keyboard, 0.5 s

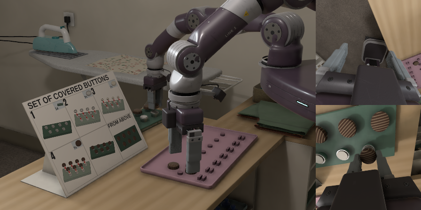R -10 653 1886, 0 100 0, 59 -1 81, 37. L 57 464 986, 0 100 0, -33 0 95, 94. Base. Camera 1503, 0 33 94, 100 0 0

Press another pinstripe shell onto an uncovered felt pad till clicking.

R> f19 s1 x10
